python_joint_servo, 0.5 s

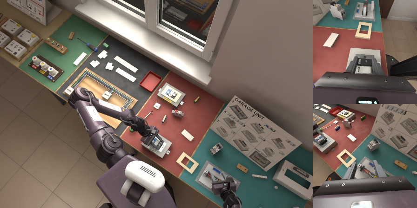R joints 57 86 -85 129 -27 -2 -114, 417 -178 165, 40 58 -71, 82 -57 0, 50. L joints 55 83 -107 122 -15 8 -144, 313 168 62, 18 -70 -69, -97 -25 -1, 43. Torso joints 807. Base. Camera 72 -61 1508, 26 28 -92, 75 -67 1
right.servo_j([1.003, 1.505, -1.478, 2.254, -0.469, -0.043, -1.986])
right.gripper.move(0.050)
left.servo_j([0.963, 1.451, -1.863, 2.130, -0.268, 0.147, -2.508])
left.gripper.move(0.043)
torso.move(0.807)
base.move(0.000, 0.000, 0.000)

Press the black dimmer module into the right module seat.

right.servo_j([1.006, 1.497, -1.476, 2.245, -0.475, -0.040, -1.982])
left.servo_j([0.942, 1.412, -1.871, 2.084, -0.243, 0.153, -2.516])
left.gripper.move(0.033)
